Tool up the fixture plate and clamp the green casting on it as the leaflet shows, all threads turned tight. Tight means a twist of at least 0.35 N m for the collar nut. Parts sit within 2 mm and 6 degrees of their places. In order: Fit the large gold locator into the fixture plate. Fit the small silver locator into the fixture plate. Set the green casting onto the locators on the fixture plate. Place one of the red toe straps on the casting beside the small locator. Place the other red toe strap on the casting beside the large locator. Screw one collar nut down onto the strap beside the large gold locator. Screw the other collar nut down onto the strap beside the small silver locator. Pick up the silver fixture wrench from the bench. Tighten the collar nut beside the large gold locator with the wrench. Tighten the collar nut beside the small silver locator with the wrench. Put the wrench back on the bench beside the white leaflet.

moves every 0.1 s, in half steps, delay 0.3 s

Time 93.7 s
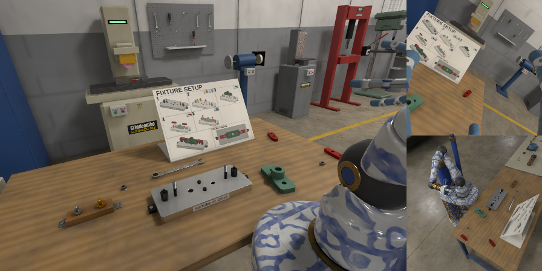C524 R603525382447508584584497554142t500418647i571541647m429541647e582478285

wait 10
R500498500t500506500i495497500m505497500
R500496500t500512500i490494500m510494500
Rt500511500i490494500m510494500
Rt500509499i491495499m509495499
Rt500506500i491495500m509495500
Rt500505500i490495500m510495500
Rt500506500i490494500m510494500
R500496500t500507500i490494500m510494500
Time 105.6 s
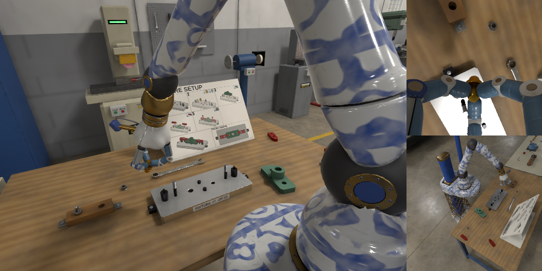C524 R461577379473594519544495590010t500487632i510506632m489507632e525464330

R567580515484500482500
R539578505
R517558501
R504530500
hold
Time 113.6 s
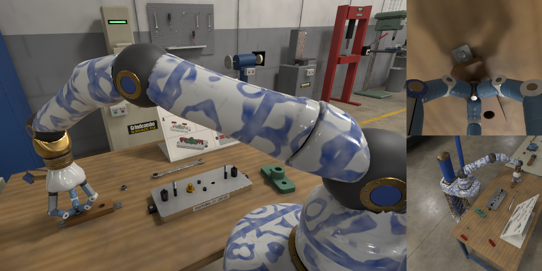C524 R408604365500600500544500590008t500488632i511506632m490506632e478512335

Rt500505496i493496494m506496494
R500496500t500504497i494497496
R500482500t500505498
R502466501i494497497m506497497
R502454501
R507452503
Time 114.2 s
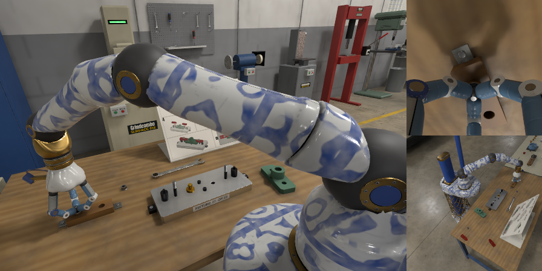C524 R408604365500600500544500590006t500488631i509505631m491505631e478512335

R533454509502502505500
R565462516506506516500
R587468521514508530500
R597476523519508538500
R605482524523508544500
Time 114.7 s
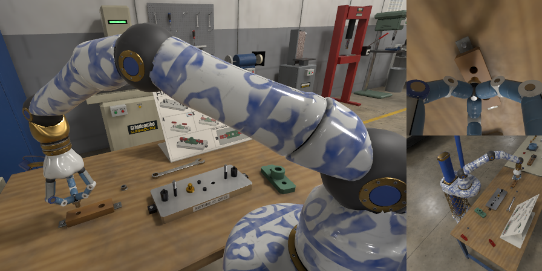C524 R411593366499600501545500590006t500489632i509505632m491505632e482503334

R610488526528508548500
R620490528529510540500
R628490531525512528500
R631492535514512508500
R630494536502512490500
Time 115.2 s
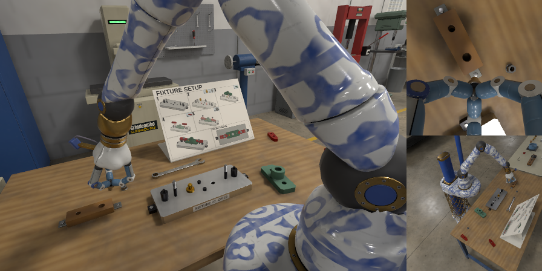C524 R435587373463591519550502586006t500489632i509505632m491505632e508473331

R621498537485512472500
R613500536474512459500
R610502537463510452500
R610506537461510453500
R609518539464510461500
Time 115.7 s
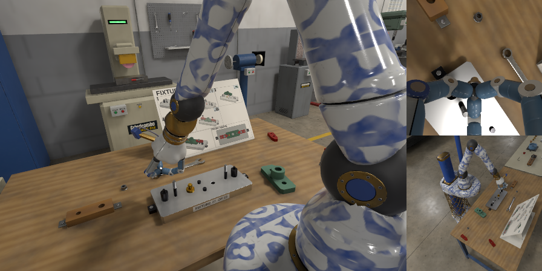C524 R465585381460586532558497581006t500489632i509506632m491505632e528464333

R605530535472510473500
R578538526483508484500e498522551
R542542513
R516532504
hold
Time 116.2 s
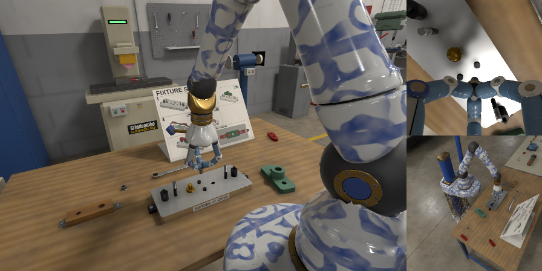C524 R498589391496600504565499576006t500489632i509506632m491505632e528467341

hold
R500512500498500499500
R499524502494500498500
R499528502
R500524500
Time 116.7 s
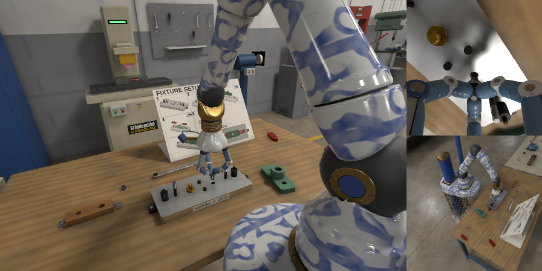C524 R503595393500600501566500575006t500489632i509506632m491505632e527469346

R501522498
R501520498
R500512500
hold
hold
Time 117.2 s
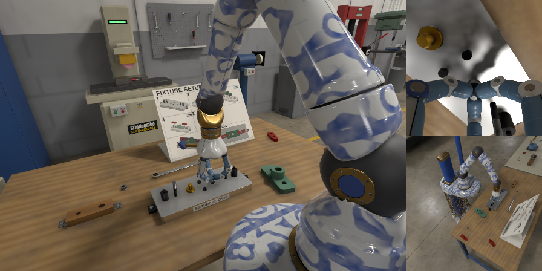C524 R503602393501600499566501575006t500489632i509506632m491505632e524473351

Rt500503498i496497497m505497497
Rt500501499i499499499m502499499
Rt500499500i501500500m499500500
Rt500499500i501501500m499501500
Rt500498500i502501500m498501500
Rt500497500i502501500m498501500
Rt500494500i505503500m495503500
Rt500489501i510506501m490506500
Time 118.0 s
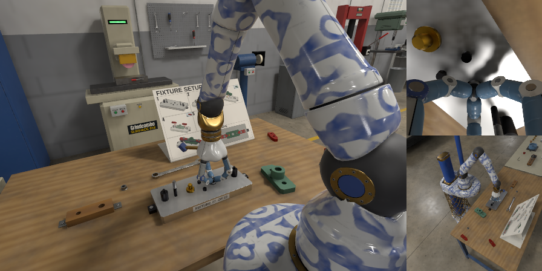C524 R503603393501600499566501575008t500488632i510506632m490506632e524474352

Rt500485502i514508501m486508501
Rt500486502i514508502m487508502
Rt500491501
Rm495503501
hold
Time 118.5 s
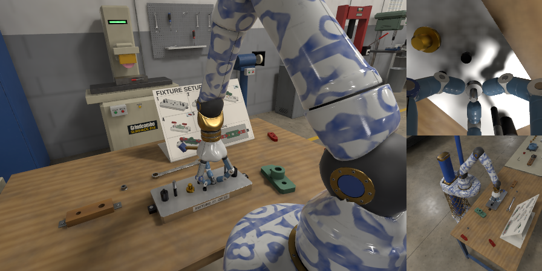C524 R503603393501600499566501575030t500476633i519511632m481511632e524474352

R500498500
R500494500
R500482500
R500468500
R500458500
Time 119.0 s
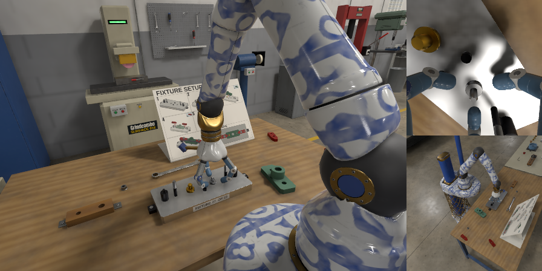C524 R503603393501600499566501575050t500467634i528517634m472516634e524474352

R502454501
R510456502500498500500
R524458504502492501500
R562466508509480504500
R596476514518468510500
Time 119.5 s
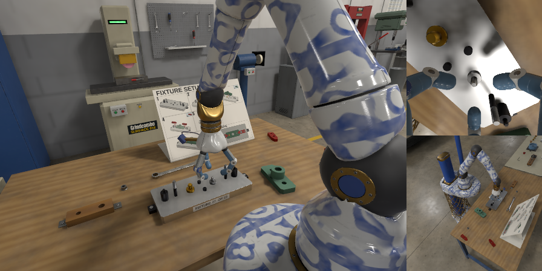C524 R503595393500600499566501575050t500467634i528517634m472517634e527470347

R619486517519460506500
R624496519517456501500
R625506522507456499500
R625514522497458497500
R616522522494460500500
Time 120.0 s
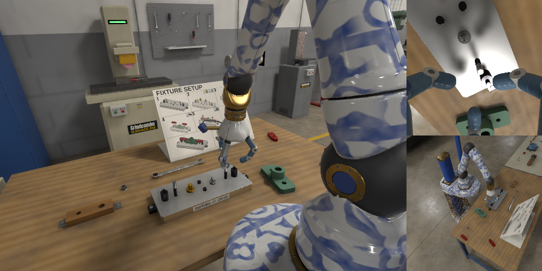C524 R522587396495600509549495587050t500467634i528517634m472516634e541463340

R600528520493464501500
R571530512497474503500
R539528505499486502500
R516516502501494498500
R504504502501498498500
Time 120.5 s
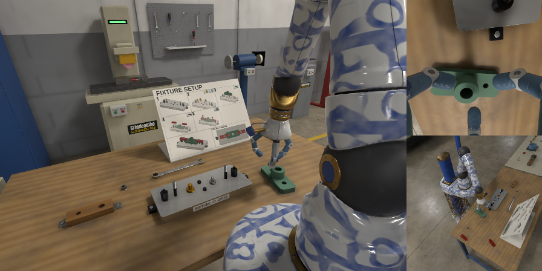C524 R551590401493599507517494598050t500467634i528517634m472516634e555465347

R500500500
hold
R500502500
R501516498
R503532497
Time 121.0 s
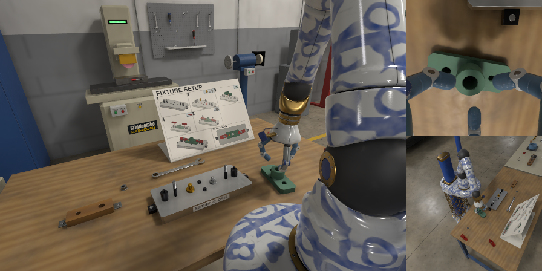C524 R558595402491599505508496600050t500467634i528517634m472516634e558467351

R503538497501500498500
R501534498
R501526498
R500520500
R500512500
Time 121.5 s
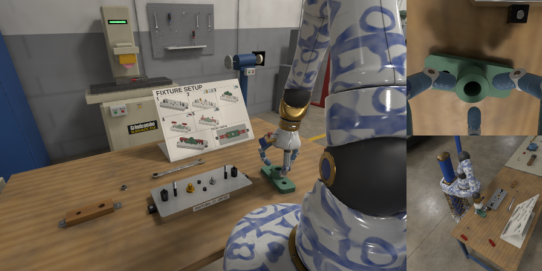C524 R559601402492600505508496600050t500467634i528517634m472516634e559470355

R500504500
hold
hold
Rt500503499i498498499m502499499
Rt500505499i496497499m504498499
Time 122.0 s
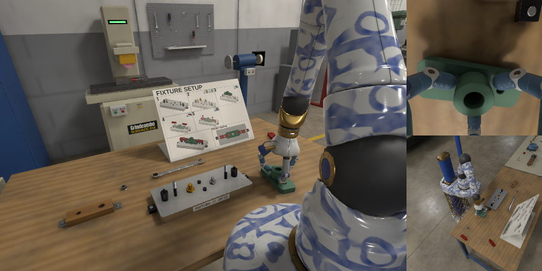C524 R559605402492600505507495600050t500467634i528517634m472516634e560472358

hold
Rt500502499i496498499m503498499
Rt500496501i495498500m505497500
Ri499500500
Rm504497500
Rt500500499i498499499m501499499
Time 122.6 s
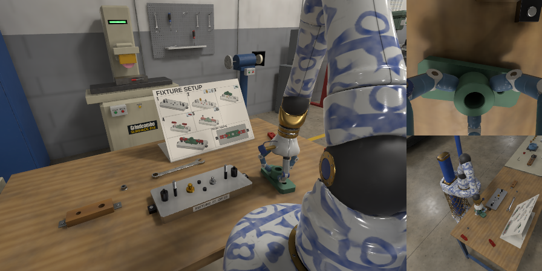C524 R559605402492600505507495600042t500471633i525514633m475514633e560472358

Rt500507497i490494495m508495495
Rt500513494i483490490m515491490
Rt500515493i479488486m519489486
hold
R501496498i481489487
R501482498
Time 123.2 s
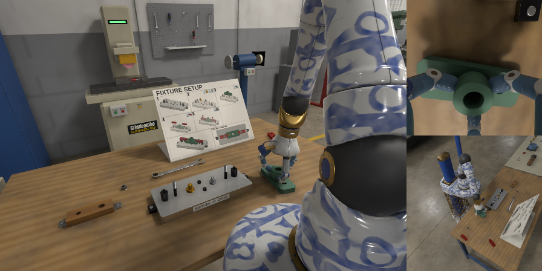C524 R559605402492600505508495600037t500471632i522513632m479512632e560472358

R496466498502502501500
R484448498502510501500
R466434493498522499500
R436432487496540498500
R410436482496554500500
R394442480496564500500
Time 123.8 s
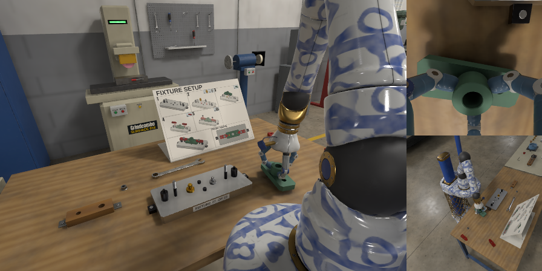C524 R558600401492600506511495599036t500471633i522513633m479512632e558469354

R390446478496568500500
R388452477496570498500
R386458477496570498500
R384464478497572501500
R384472478497572501500
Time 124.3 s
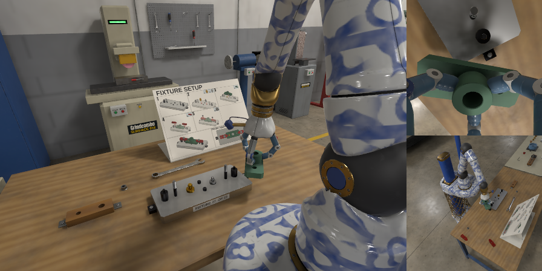C524 R538586398495600506551497586036t500471633i522513633m479512632e545462339

R392486479498568499500
R404502480500560500500
R436522487499540502500
R469538491499520502500
R492540499499508502500
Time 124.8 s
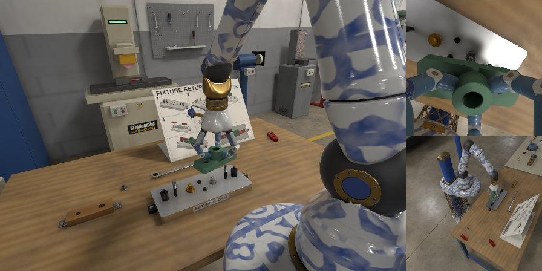C524 R504579391499600506594498533036t500471633i522513633m479512632e534462333

R500530500
R503512499
hold
hold
hold
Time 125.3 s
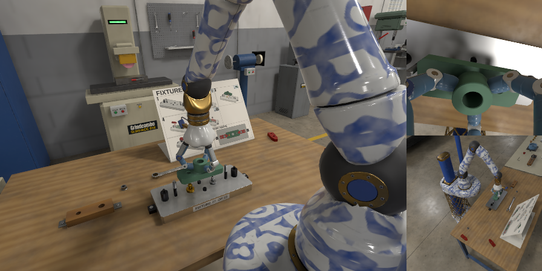C524 R495588389500600506599499514036t500471633i522513633m479512632e524467337

hold
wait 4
R503506497503500499500
R504518495503500497500
R502520496
R501516498t500513491i481490487m518489487
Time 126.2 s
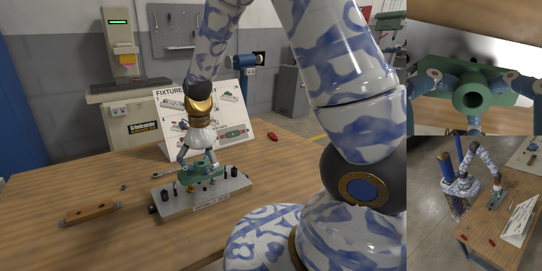C524 R495589389500600506599499514036t500471633i522513633m479512632e524467338

R500514500
R500512500
R500504500
hold
hold
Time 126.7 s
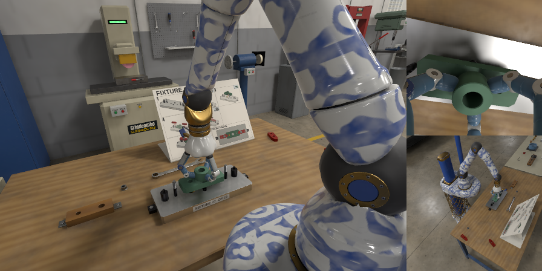C524 R496595389501600507599498514036t500471633i522513633m479512632e521469340

R502500501t500507496i490495494m510494494
Rt500501500i499500500m501500500
Rt500499501i501501500m499501500
Rt500499501i502501500m498501500
Rt500498503i502501500m498501500
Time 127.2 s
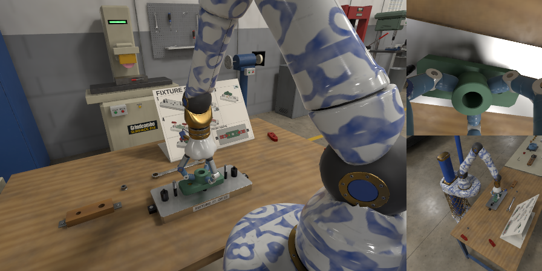C524 R495597389501600507599498514036t500471633i522512632m479512632e520470341

Rt500495506i502501500m498502500
Rt500498504i502501500
Rt500500501i503502500m497502500
Rt500501498i504502501m495503501
Rt500500498
Rt500500497
Rt500501497
